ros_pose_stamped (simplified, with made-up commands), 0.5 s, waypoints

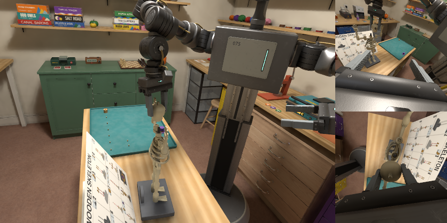R 619 -212 406, 6 16 -99, 93 -36 0, 52. L 526 183 467, -13 -95 -28, -99 13 0, 110. Base. Camera 1179 77 726, -81 -36 -45, -44 89 8
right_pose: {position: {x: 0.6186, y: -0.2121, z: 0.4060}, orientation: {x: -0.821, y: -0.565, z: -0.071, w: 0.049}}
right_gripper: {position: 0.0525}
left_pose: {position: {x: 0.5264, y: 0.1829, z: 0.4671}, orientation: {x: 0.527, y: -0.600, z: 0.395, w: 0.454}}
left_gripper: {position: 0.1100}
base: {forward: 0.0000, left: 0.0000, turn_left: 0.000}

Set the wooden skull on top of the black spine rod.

right_pose: {position: {x: 0.6409, y: -0.1945, z: 0.4033}, orientation: {x: -0.821, y: -0.565, z: -0.071, w: 0.048}}
right_gripper: {position: 0.0433}
left_pose: {position: {x: 0.5262, y: 0.1835, z: 0.4671}, orientation: {x: 0.527, y: -0.600, z: 0.396, w: 0.454}}
base: {forward: 0.0000, left: -0.0002, turn_left: 0.000}
